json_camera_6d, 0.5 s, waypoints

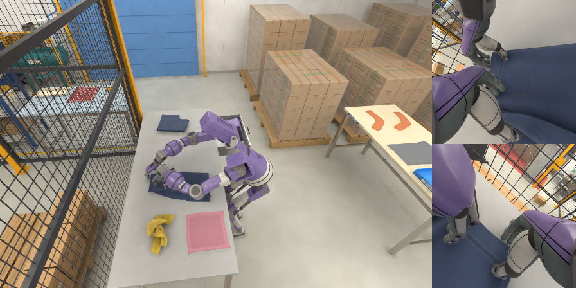R -514 266 1835, 0 74 67, -94 24 -26, 50, tips 15 14 124, 21 79 125, 4 80 125, -13 80 122. L -421 322 1745, 10 85 51, 75 27 -60, 81, tips 15 1 125, 21 -94 126, 4 -95 125, -13 -95 122. Base. Camera 2262, 1 -74 -68
{"right": {"position": [-0.514, 0.266, 1.835], "rotation": [0.353, 0.632, -0.690, -0.936, 0.235, -0.263], "gripper": 0.050, "thumb": [0.015, 0.014, 0.124], "index": [0.021, 0.079, 0.125], "middle": [0.004, 0.080, 0.125], "ring": [-0.013, 0.080, 0.122]}, "left": {"position": [-0.421, 0.322, 1.745], "rotation": [0.652, -0.443, 0.615, 0.752, 0.273, -0.600], "gripper": 0.081, "thumb": [0.015, 0.001, 0.125], "index": [0.021, -0.094, 0.126], "middle": [0.004, -0.095, 0.125], "ring": [-0.013, -0.095, 0.122]}, "base": [0.000, 0.000, 0.000]}

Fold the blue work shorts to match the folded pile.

{"right": {"position": [-0.514, 0.269, 1.838], "rotation": [0.353, 0.632, -0.690, -0.936, 0.235, -0.263], "gripper": 0.050, "thumb": [0.015, 0.014, 0.124], "index": [0.021, 0.080, 0.125], "middle": [0.004, 0.079, 0.125], "ring": [-0.013, 0.080, 0.122]}, "left": {"position": [-0.421, 0.321, 1.746], "rotation": [0.652, -0.446, 0.612, 0.752, 0.280, -0.597], "gripper": 0.081, "thumb": [0.015, 0.001, 0.125], "index": [0.021, -0.094, 0.126], "middle": [0.004, -0.094, 0.125], "ring": [-0.013, -0.095, 0.122]}, "base": [0.000, 0.000, 0.000]}
